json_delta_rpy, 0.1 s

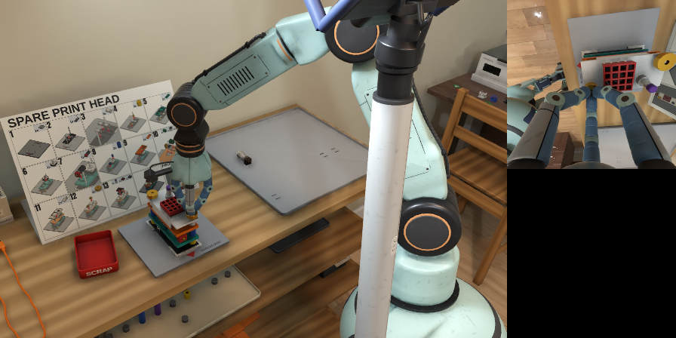R 363 268 126, 0 0 -100, 80 -60 1, 4, tips 0 -10 147, 8 5 147, -8 5 146. Base. Camera -354 725 826, 61 -54 -57, -63 -77 6

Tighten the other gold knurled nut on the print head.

{"arm": {"position": {"x": 0.1, "y": 0.0, "z": -4.4}, "rotation": {"roll": 0.0, "pitch": 0.0, "yaw": -1.3}}}
